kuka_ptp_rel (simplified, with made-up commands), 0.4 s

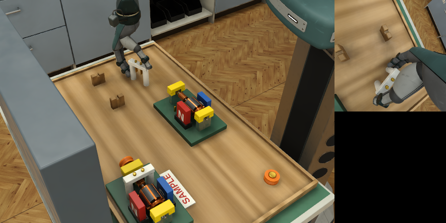R joints 7 45 106 28 43, 517 -24 58, -38 46 -80, 51 -62 -60, 73, tips 15 3 125, 24 91 126, 6 91 125. Torso joints 751. Base. Camera 630 792 665, -17 -71 -69, -97 24 -1

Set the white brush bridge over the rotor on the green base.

PTP_REL {A1 -0.02, A2 -0.51, A3 0.16, A4 0.34, A5 0.02}
GRIP(56.1)
SET_thumb({thumb_x 0.9, thumb_y 2.5, thumb_z -0.3})
SET_index({index_x -0.5, index_y -1.4, index_z -0.1})
SET_middle({middle_x -0.2, middle_y -2.0, middle_z -0.9})
